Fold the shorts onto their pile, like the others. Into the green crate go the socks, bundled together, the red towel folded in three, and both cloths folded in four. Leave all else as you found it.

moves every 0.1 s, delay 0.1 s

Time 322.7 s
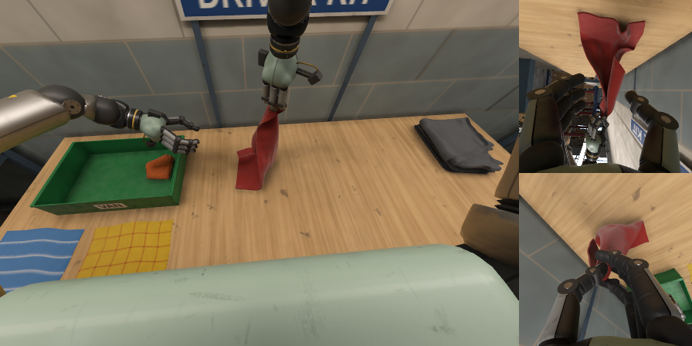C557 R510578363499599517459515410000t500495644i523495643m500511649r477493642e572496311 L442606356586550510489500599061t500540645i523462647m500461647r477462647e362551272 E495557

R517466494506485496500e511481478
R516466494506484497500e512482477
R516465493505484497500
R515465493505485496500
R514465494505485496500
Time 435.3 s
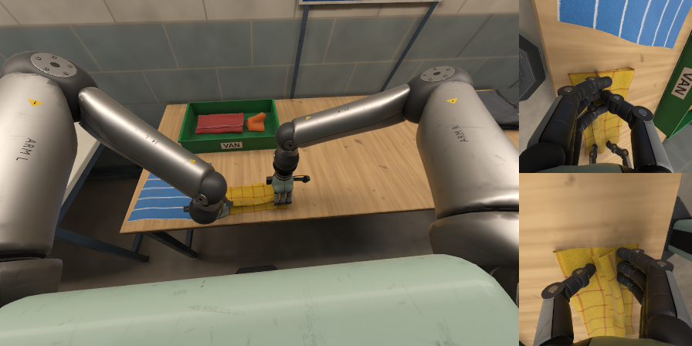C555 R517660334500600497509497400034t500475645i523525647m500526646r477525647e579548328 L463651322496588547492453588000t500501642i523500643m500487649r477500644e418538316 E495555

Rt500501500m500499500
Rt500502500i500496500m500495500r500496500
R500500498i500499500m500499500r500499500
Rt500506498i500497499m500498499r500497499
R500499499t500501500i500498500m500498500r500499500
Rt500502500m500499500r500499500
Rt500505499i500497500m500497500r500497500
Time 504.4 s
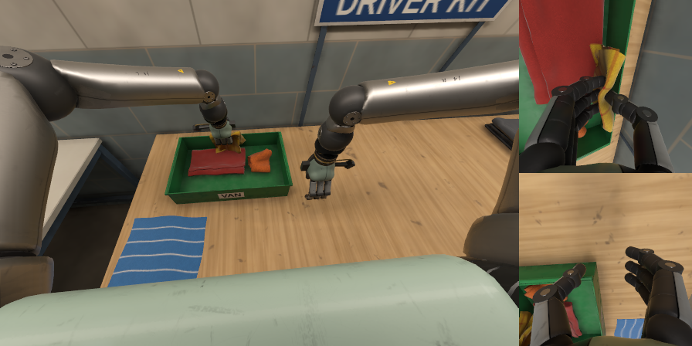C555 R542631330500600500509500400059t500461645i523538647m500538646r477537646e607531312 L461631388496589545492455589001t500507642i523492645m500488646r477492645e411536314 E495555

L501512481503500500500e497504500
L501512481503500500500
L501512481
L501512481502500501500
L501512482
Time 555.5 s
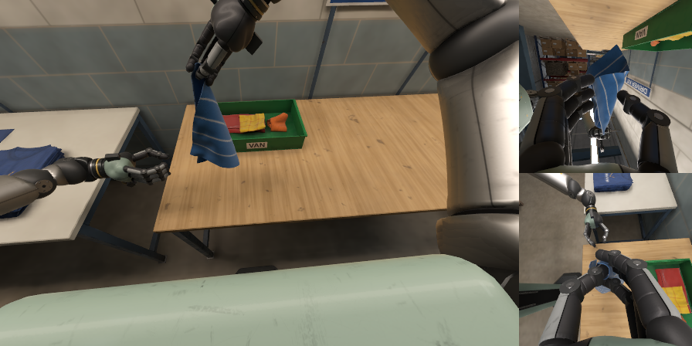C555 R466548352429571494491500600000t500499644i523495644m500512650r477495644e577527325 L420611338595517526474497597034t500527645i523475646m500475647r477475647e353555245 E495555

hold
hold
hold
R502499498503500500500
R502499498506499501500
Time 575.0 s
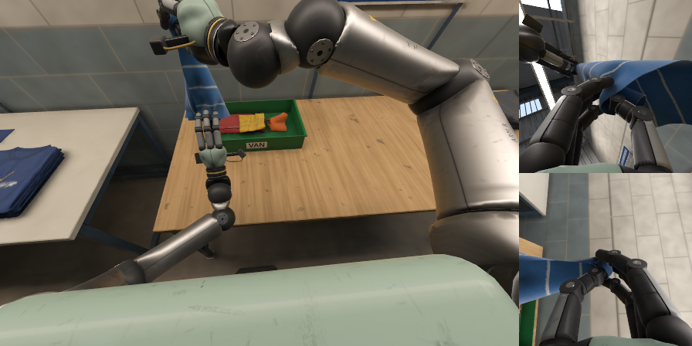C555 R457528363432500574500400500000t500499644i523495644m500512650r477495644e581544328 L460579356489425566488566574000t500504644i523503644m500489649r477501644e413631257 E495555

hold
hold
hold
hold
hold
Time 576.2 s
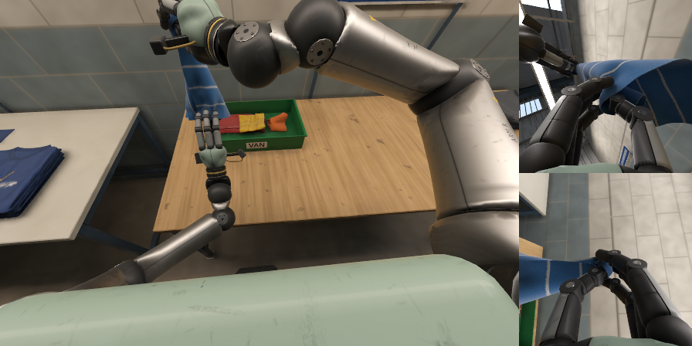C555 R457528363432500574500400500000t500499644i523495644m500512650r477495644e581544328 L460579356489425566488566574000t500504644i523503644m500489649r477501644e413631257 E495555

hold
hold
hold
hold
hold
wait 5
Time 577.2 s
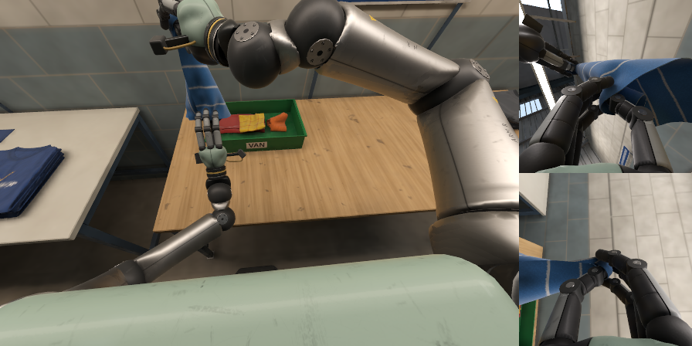C555 R457528363432500574500400500000t500499644i523495644m500512650r477495644e581544328 L460579356489425566488566574000t500504644i523503644m500489649r477501644e413631257 E495555

hold
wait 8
R499498498497499500500 L501499499
R498498498494498499500 L502498498
R497498498490498499500 L502498497
R496498498486498498500 L502497497
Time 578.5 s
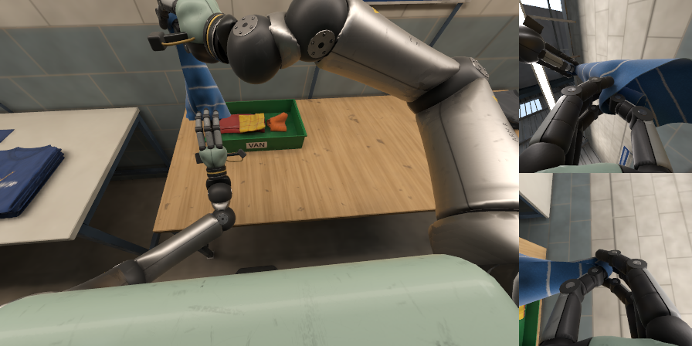C555 R456528363431504572499400504000t500499644i523495644m500512650r477495644e580543328 L460579355489425566488566574000t500504644i523503644m500489649r477501644e413631257 E495555

R496498497485497498500 L503497497
R496498498485498498500 L503497497501500501500
R496498498484498498500 L503496498
R496497498485497498500 L503496498
R496498498485497498500 L503496497
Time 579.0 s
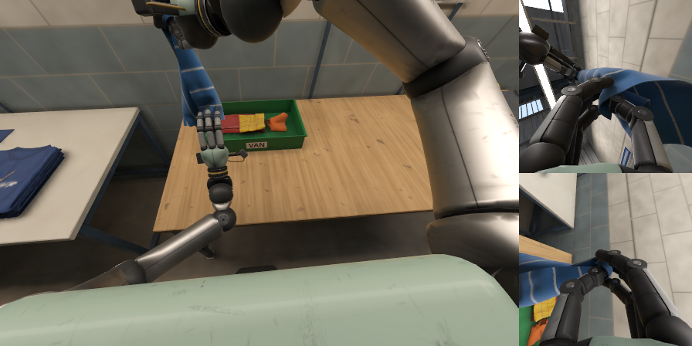C555 R454528363428525565496405531000t500499644i523495644m500512650r477495644e573536328 L461578355490425565487566574000t500504644i523503644m500489649r477501644e413631258 E495555

R496498498484497498500 L503497497
R495497498485497498500 L503497498
R495498498485497498500 L503497498
R496498498485497498500 L502496498
R496498499485498498500e489488498 L502496497
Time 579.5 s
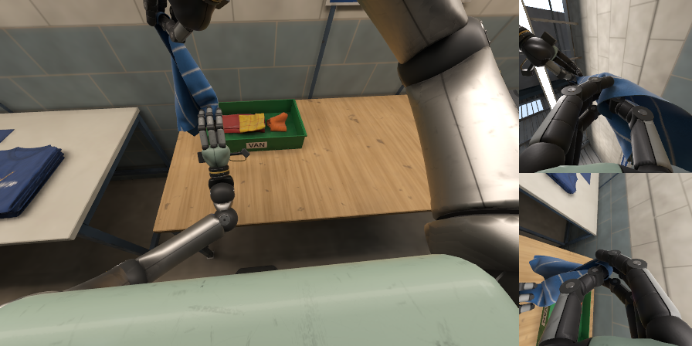C555 R451528362426544550490418557000t500499643i523495644m500512650r477495644e567531328 L463577354490425565487566574000t500504644i523503644m500489649r477501644e414631258 E495555

R496498498485498498500e493483496 L503496497
R496498498485497498500e493481495 L503496498
R496498498485497498500e492482495 L503496498
R496498499485497498500e491482494 L503496498
R496498499485497498500e490483494 L502496498
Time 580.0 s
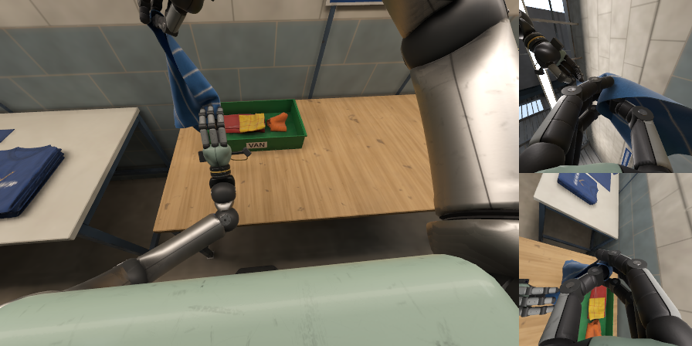C555 R448528361426559531483438577000t500499643i523495644m500512650r477495644e562522326 L464575353490425565488566574000t500504644i523503644m500489649r477501644e415631258 E495555

R496499499485497498500e488484494 L502496498
R496499499485497499500e486484494 L502495498
R496498499485498499500e484484493 L502495498
R496498498485498498500e478486493 L503496498
R496498498486497498500e476487492 L502496498
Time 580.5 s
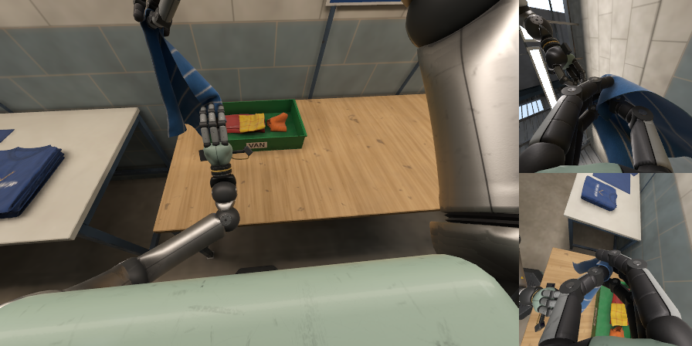C555 R446528361426567508477463590000t500499643i523495644m500512650r477495644e556513322 L465573353490425565487566574000t500503643i523503644m500489649r477501644e415631259 E495555

R497499499489498499500e481490493 L501496498
R499499499493499500500
hold
hold
hold
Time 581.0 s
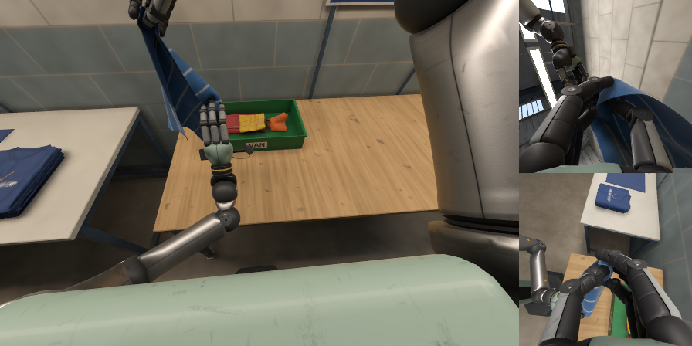C555 R444528360428569494473480594000t500499643i523495644m500512650r477495644e549508320 L466572353490425565488566574000t500503643i523503644m500489649r477501644e415631259 E495555

L501499499
hold
hold
hold
hold
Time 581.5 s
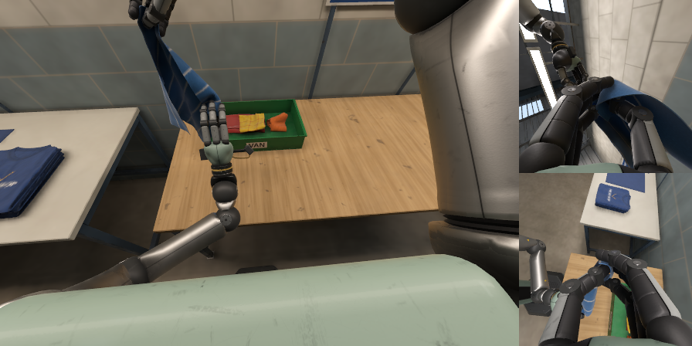C555 R444528360428569494473480594000t500499643i523495644m500512650r477495644e549509320 L466572353490425565487566574000t500503643i523503644m500489649r477501644e415631259 E495555

hold
hold
hold
hold
hold
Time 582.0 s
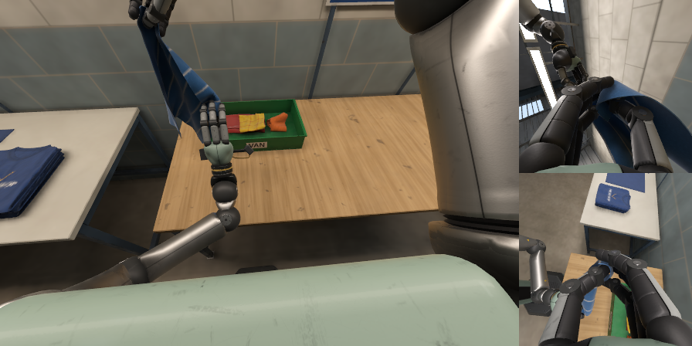C555 R444528360428569494473480594000t500499643i523495644m500512650r477495644e549509320 L466572353490425565488566574000t500503643i523503644m500489649r477501644e415631259 E495555

hold
hold
hold
hold
hold
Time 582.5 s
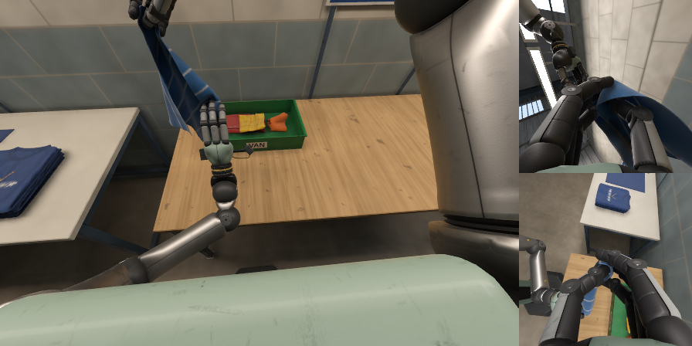C555 R444528360428569494473480594000t500499643i523495644m500512650r477495644e549509320 L466572353490425565488566574000t500503643i523503644m500489649r477501644e415631259 E495555

hold
hold
hold
hold
hold
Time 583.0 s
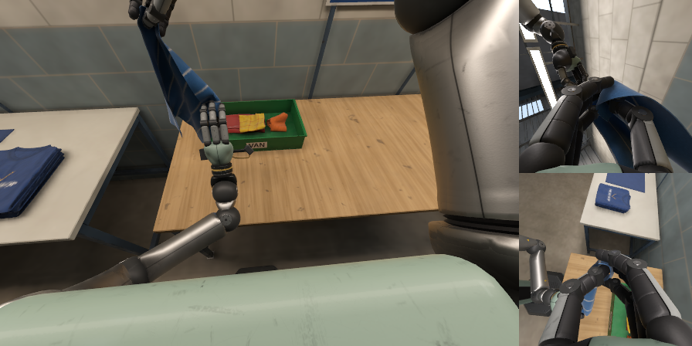C555 R444528360428569494473480594000t500499643i523495644m500512650r477495644e549509320 L466572353490425565488566574000t500503643i523503644m500489649r477501644e415631259 E495555

hold
hold
hold
hold
L500499501
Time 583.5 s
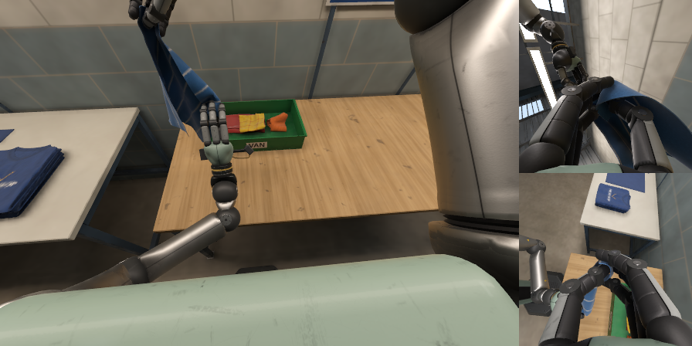C555 R444528360428569494473480594000t500499643i523495644m500512650r477495644e549509320 L466572353490425565488566574000t500503643i523503644m500489649r477501644e415631259 E495555

L500499505
L499500509
L497501512
L495501512
L494501511
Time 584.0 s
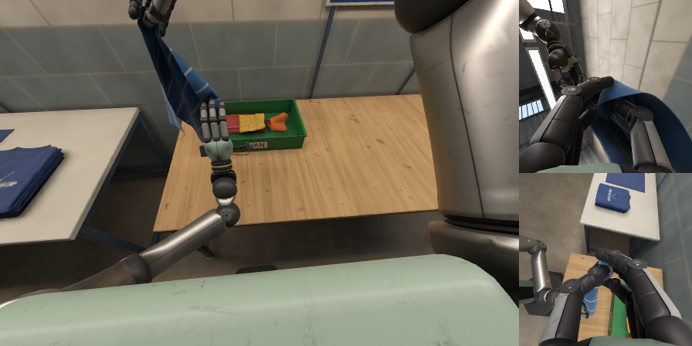C555 R444528360428569494473480594000t500499643i523495644m500512650r477495644e548509320 L465572357490425565487566574000t500503643i523503644m500489649r477501644e416630261 E495555

L493503511
L492504510
L491504508
L490504506e494497503
L488504504e493497502
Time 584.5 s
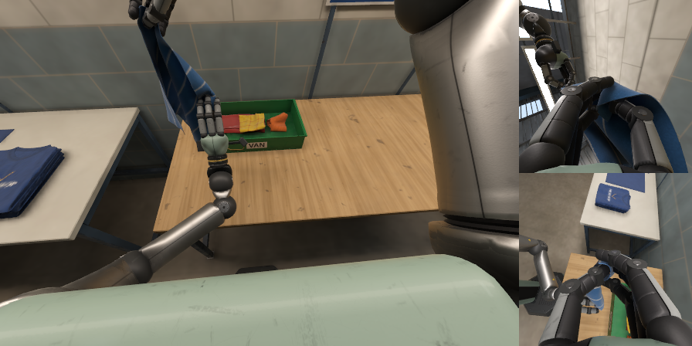C555 R444528360428569494473480594000t500499643i523495644m500512650r477495644e549509320 L460574363490425565487566574000t500503643i523503644m500489649r477501644e415630263 E495555

L488504502e493498500
L491504501
L494502500
Lt500498498i500495501m500509496r500495501
R501499498 Lt500508500i500486502m500500497r500487502
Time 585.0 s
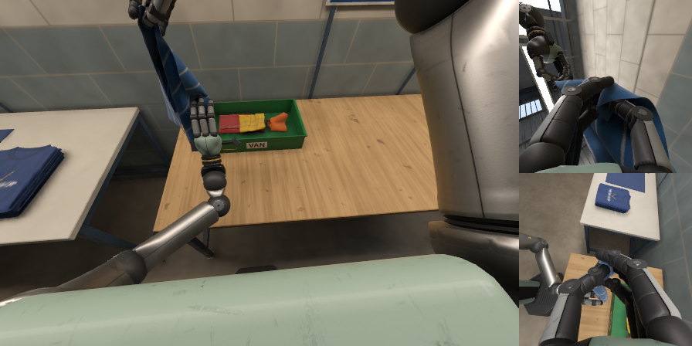C555 R444528360428569494473480594000t500499643i523495644m500512650r477495644e549508320 L455577365490425565488566574000t500503643i523503644m500489649r477501644e412628263 E495555

Lt500515501i500482502m500493497r500482502
Lt500516502i500484502m500492498
hold
Lt500506500m500497500
Lt500502500
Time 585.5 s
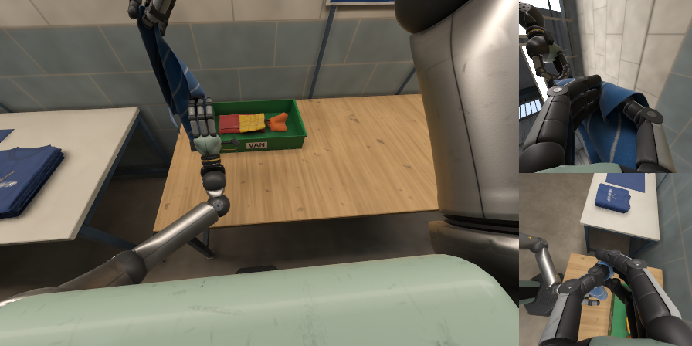C555 R444527360428569494473480594000t500499643i523495644m500512650r477495644e549508320 L455577365490425565488566574018t500518645i523484647m500483646r477484646e412628263 E495555

L501500499t500501500i500498500m500499500r500498500
L501503498t500502500i500497500m500497500r500497500
L500507497i500498500m500498500
L500514496t500504500i500496500m500496500r500496500
L501520494t500502500i500499500m500498500r500498500
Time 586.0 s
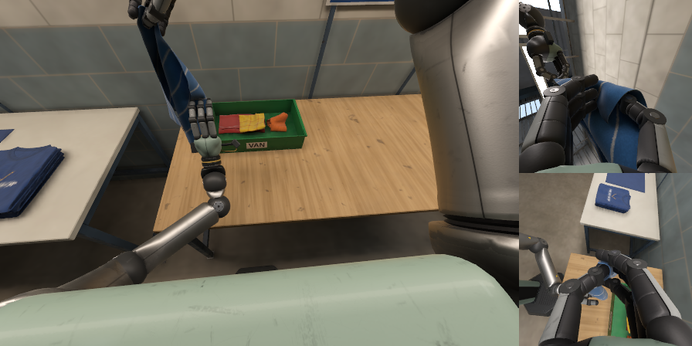C555 R444527360428569494473480594000t500499643i523495644m500512650r477495644e548508320 L455579364490425565488566574023t500521645i523480647m500480646r477480646e412629262 E495555

L500525491t500505500i500496500m500496500r500496500
L499528488t500502500i500498500m500499500r500498500
L496529485t500505500i500495500m500496500r500496500
L494529482t500502500i500498500m500498500r500499500
L493525480t500504500i500496500m500495500r500496500e504506478
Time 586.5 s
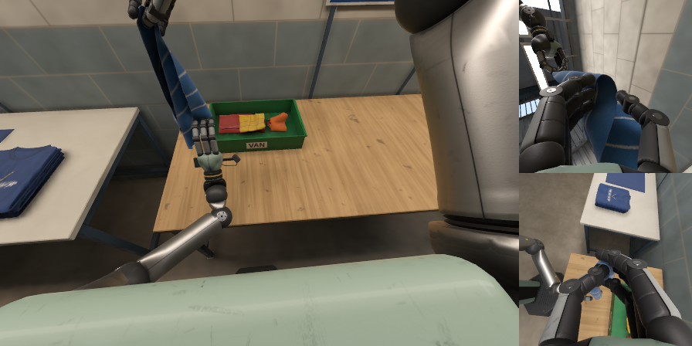C555 R444527360428569494473480594000t500499643i523495644m500512650r477495644e548508320 L454593359490425565487566574031t500526645i523476647m500476647r477476647e415632255 E495555

L492521480t500501500i500499500m500498500r500498500e504506477
L492515484t500504500i500496500m500496500r500495500
L494509489t500504500i500496500m500496500
R501499499 L497504494m500497500
hold
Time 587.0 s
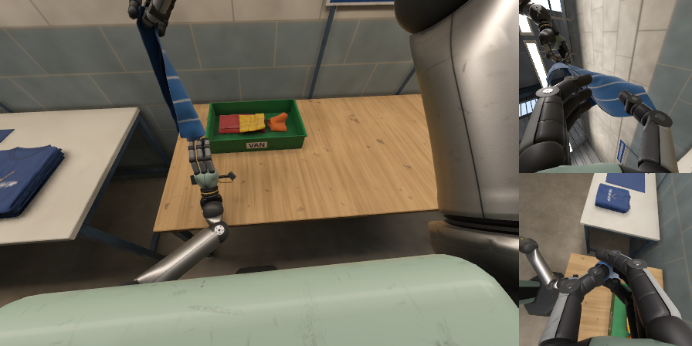C555 R444527360428569494473480594000t500499643i523495644m500512650r477495644e548508320 L450603351490425565487566574041t500530645i523471647m500471647r477471647e415634245 E495555

hold
hold
hold
hold
hold
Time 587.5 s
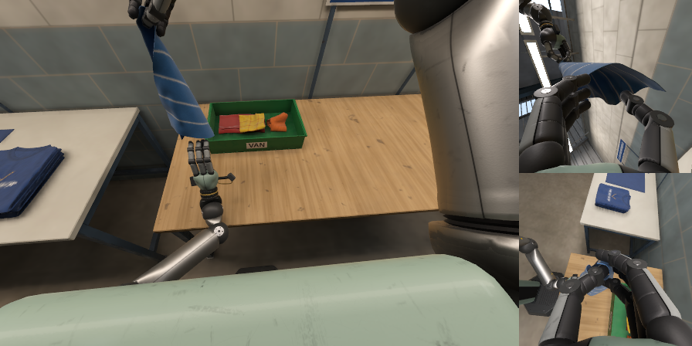C555 R444527360428569494473480594000t500499643i523495644m500512650r477495644e548508320 L449604350490425565487566574044t500532645i523469647m500470647r477470647e415634244 E495555

hold
hold
hold
hold
hold
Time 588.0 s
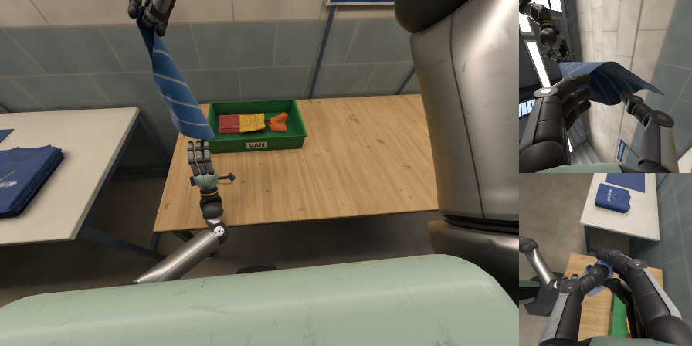C555 R444527360428569494473480594000t500499643i523495644m500512650r477495644e548508320 L449604350490425565487566574044t500532645i523469647m500470647r477470647e415634244 E495555

hold
hold
hold
hold
hold
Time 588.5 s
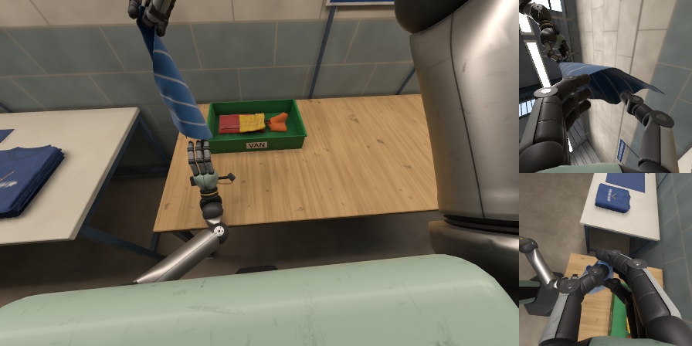C555 R444527360428569494473480594000t500499643i523495644m500512650r477495644e548508320 L449604350490425565487566574044t500532645i523469647m500470647r477470647e415634244 E495555

hold
hold
hold
hold
hold
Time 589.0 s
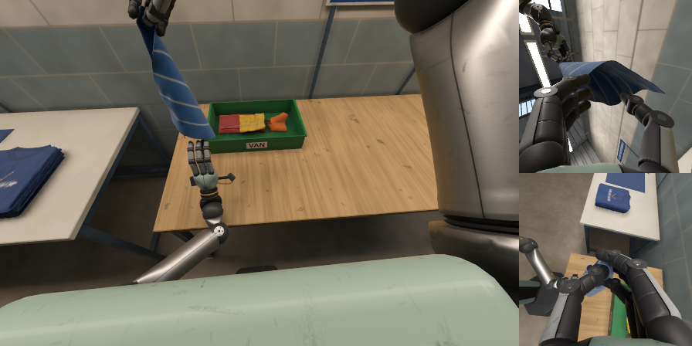C555 R444527360428569494473480594000t500499643i523495644m500512650r477495644e548508320 L449604350490425565487566574044t500532645i523469647m500470647r477470647e415634244 E495555

hold
hold
hold
hold
hold
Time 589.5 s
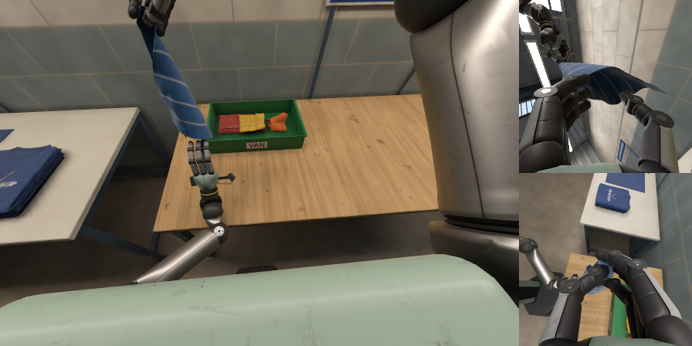C555 R444527360428569494473480594000t500499643i523495644m500512650r477495644e548508320 L449604350490425565487566574044t500532645i523469647m500470647r477470647e415634244 E495555

hold
hold
hold
hold
hold
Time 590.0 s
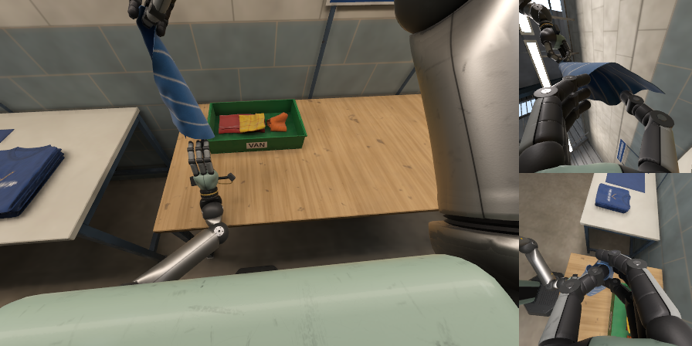C555 R444527360428569494473480594000t500499643i523495644m500512650r477495644e548508320 L449604350490425565487566574044t500532645i523469647m500470647r477470647e415634244 E495555

hold
hold
hold
hold
hold
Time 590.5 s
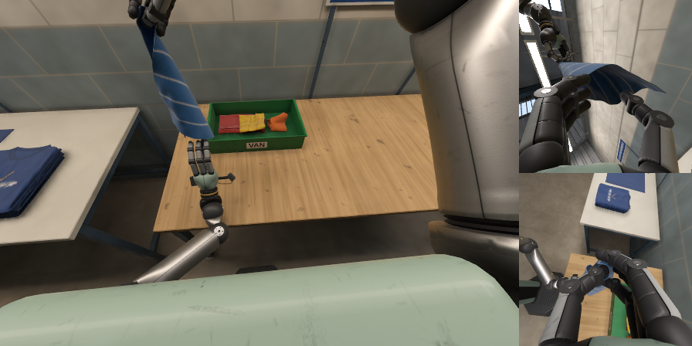C555 R444527360428569494473480594000t500499643i523495644m500512650r477495644e548508320 L449604350490425565487566574044t500532645i523469647m500470647r477470647e415634244 E495555

hold
hold
L500499499
L498499497500503500500
L494499494499506500500
L489499491499510500500
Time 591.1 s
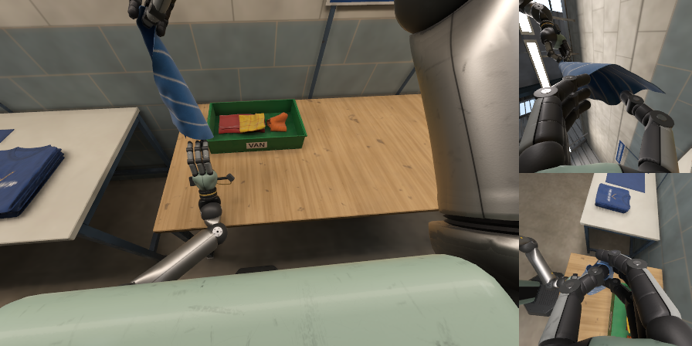C555 R444527360428569494473480594000t500499643i523495644m500512650r477495644e548508320 L449604350492425566490566574044t500532645i523469647m500470647r477470647e414634244 E495555

L486499490499514501500
L485499490499515501500
L485499491499515501500
L485498492499516501500
L485498493499515501500
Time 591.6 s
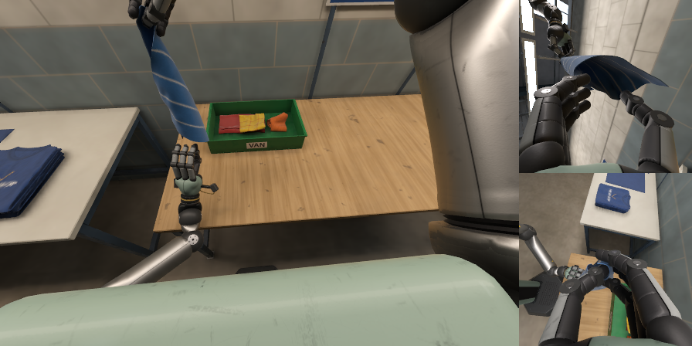C555 R444527360428569494473480594000t500499643i523495644m500512650r477495644e549508320 L441603345510426567508568573044t500532645i523469647m500470647r477470647e398627238 E495555

L485498494499515500500
L485498495499516500500
L485498496499515501500
L485498496499515501500
L485497497499515501500
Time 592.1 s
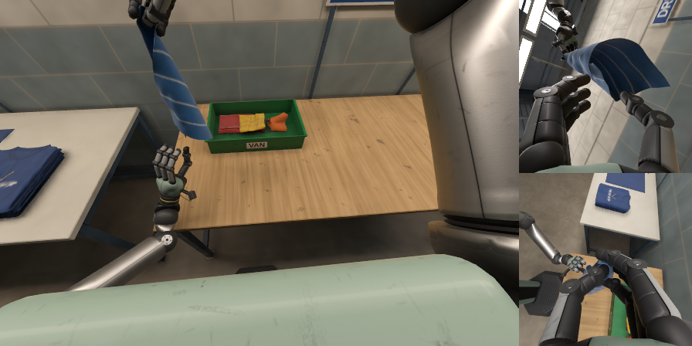C555 R444527360428569494473480594000t500499643i523495644m500512650r477495644e549508320 L433603343530428563529570566044t500532645i523469647m500470647r477470647e384618235 E495555

L486497499499515501500
L486497500500515500500
L486497500499515500500e493493508
L485497502499516501500
L486497503499516501500
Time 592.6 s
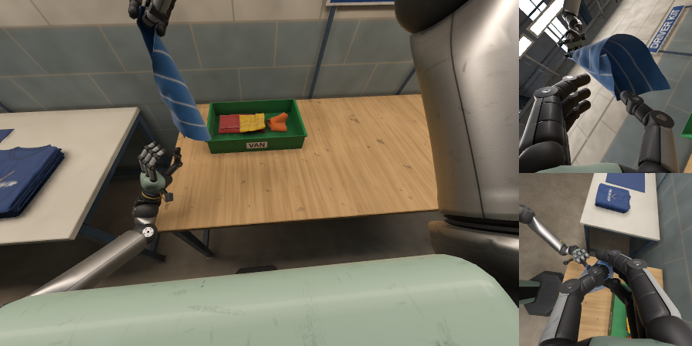C555 R444527360428569494473480594000t500499643i523495644m500512650r477495644e549508320 L425602342548430553546571554044t500532645i523469647m500470647r477470647e378613236 E495555

L486496503499515501500
L486496504499515501500
L486495506499515500500
L488496506499514500500
L490496505500511500500
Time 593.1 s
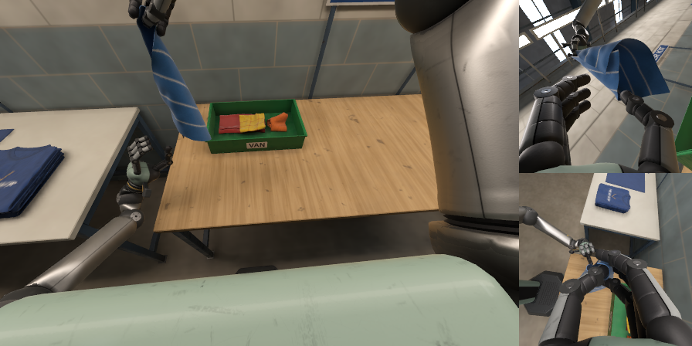C555 R444527360428569494473480594000t500499643i523495644m500512650r477495644e549508320 L417600345562431538558573537044t500532645i523469647m500470647r477470647e378613241 E495555

L494497503500507501500
L499498500500503501500
L500498499500501500500
hold
hold
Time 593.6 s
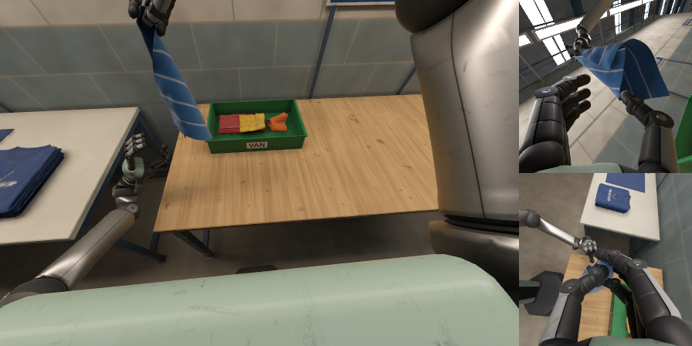C555 R444527360428569494473480594000t500499643i523495644m500512650r477495644e549508320 L414600346565431532561573531044t500532645i523469647m500470647r477470647e381614245 E495555

hold
hold
L502499499
L503498499
hold
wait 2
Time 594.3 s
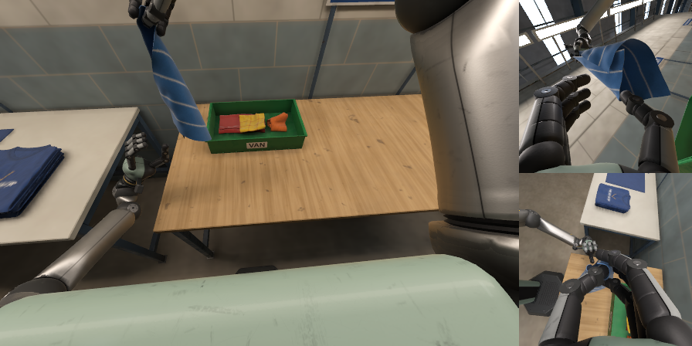C555 R444527360428569494473480594000t500499643i523495644m500512650r477495644e549508320 L415600346565431532561573531044t500532645i523469647m500470647r477470647e380614245 E495555

hold
hold
hold
hold
hold
L501499499
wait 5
R502497498 L505498498500498500500i500501500
R503494497e498491496 L509498497501496499500
R503491496 L515497496502492498500t500499500m500501500r500501500
R504489495500500500500 L520496495502490497500t500498500i500502499m500502500r500502500
R504488495 L521495495502489497500t500497500
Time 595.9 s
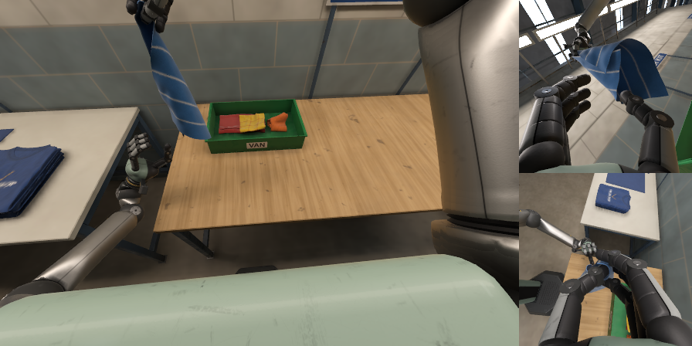C555 R445525360428569494473480594000t500499643i523495644m500512650r477495644e550506318 L418599346562430536560571536044t500532645i523470647m500470647r477470647e380614244 E495555

R504489496 L520494496502488497500t500494499i500504499m500503499r500503499
R503491497 L520494497502488497500t500499500i500500501m500501500r500501500
R503491497 L520493497502489497500t500497499i500502500m500502500r500502500
R503492496e498492495 L521493498502490498500t500499500i500501500m500501500r500501500e504503503
R503493496 L521492499502491498500e505504506
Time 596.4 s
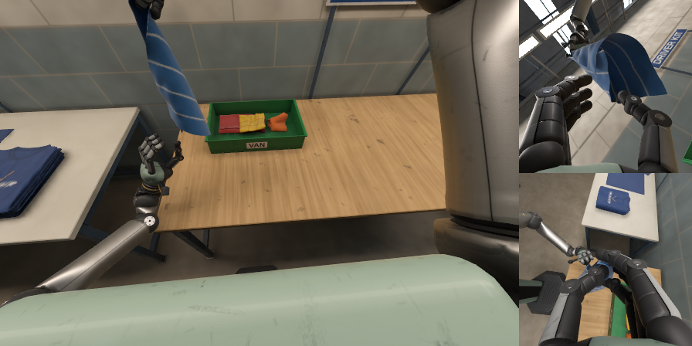C555 R446520359428569494473480594000t500499643i523495644m500512650r477495644e548503316 L428596345549425545555566551038t500528644i523472647m500472646r477472646e380615240 E495555

R503493497 L520491500502494499500t500496500i500503500m500502500r500502500
R503495497 L519491500t500498500m500503500
R502495497 L518490501500500500500t500499500i500501500m500501500r500501500
R502495497 L517489500t500496500i500502500m500502500r500503500
L513492500t500499500m500502500
